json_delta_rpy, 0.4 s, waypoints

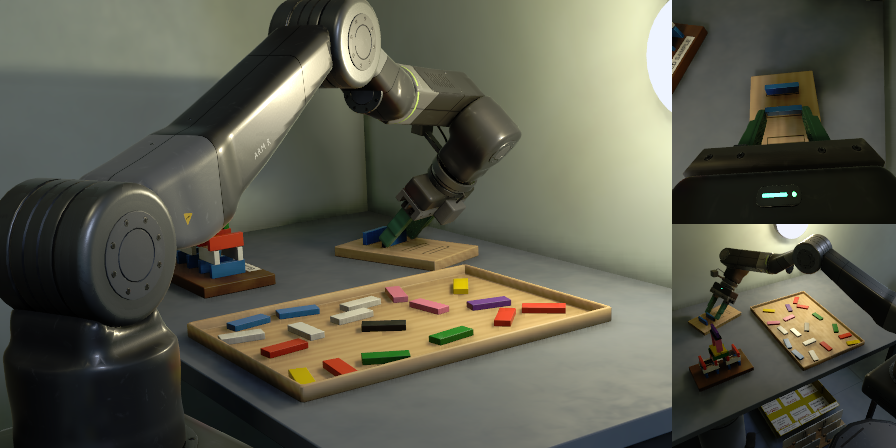R 756 373 835, -12 70 -71, 99 16 0, 51. Camera -334 -836 1194, 61 76 -20, 77 -63 -5

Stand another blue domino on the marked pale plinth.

{"arm": {"position": {"x": 0.2, "y": 0.3, "z": 0.7}, "rotation": {"roll": -0.3, "pitch": -0.1, "yaw": 0.1}, "grip": 0.60}}
